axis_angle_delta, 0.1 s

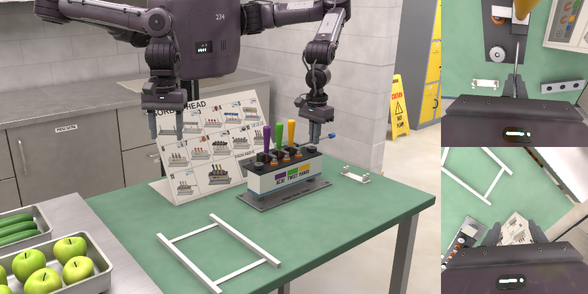R 387 -318 242, 0 0 -100, -71 -70 0, 60. L 438 195 126, 0 0 -100, -100 0 0, 5. Base. Camera 1337 -796 604, -77 53 -36, 57 82 -2

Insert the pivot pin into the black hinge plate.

right position: 0.0 0.0 0.0
left position: 0.0 -1.0 0.0; gripper: 0.0
base: 0.0 0.0 0.0
